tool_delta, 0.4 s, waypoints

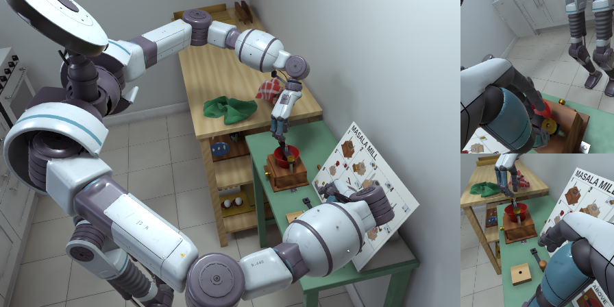R 177 920 827, -53 82 20, 36 0 93, 119, tips 21 -14 152, 30 130 154, 6 130 154. L 104 931 1243, 2 100 -1, 48 0 88, 28, tips 21 -33 153, 34 -82 155, 9 -82 155. Base. Camera 1111, -7 63 77, 99 11 0

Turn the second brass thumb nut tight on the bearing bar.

R500500500500500500500t500500500i500500500m500500500 L505502505501501489499t500499500i500499500m500500500 B500500500
